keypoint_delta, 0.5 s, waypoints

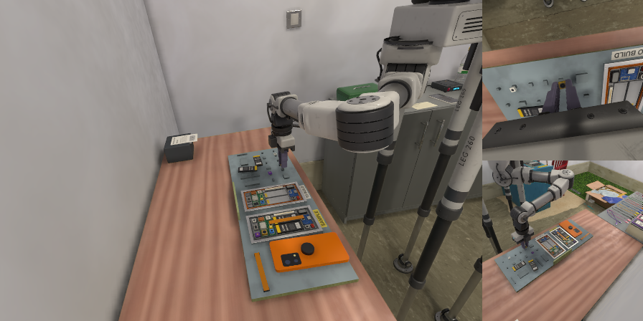R 98 497 756, 0 100 0, 21 0 -98, 13. Base. Camera 544, -6 53 85, 99 11 0

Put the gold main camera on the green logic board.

R429495382502501496498501504 B500500500
